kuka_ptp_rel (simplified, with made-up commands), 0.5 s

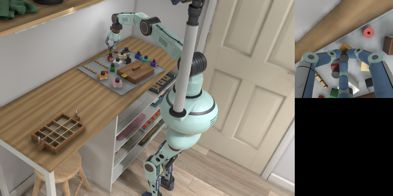R joints 19 71 36 4 58 135, 713 -229 73, 19 -2 -98, -89 -42 -17, 12, tips 0 -14 144, 12 7 144, -12 7 144. Torso joints 321. Base. Camera -458 1310 1115, 37 -71 -60, -83 -54 13

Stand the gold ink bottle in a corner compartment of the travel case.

PTP_REL {A1 0.06, A2 -4.45, A3 0.17, A4 -0.16, A5 4.27, A6 0.31}
GRIP(0.0)
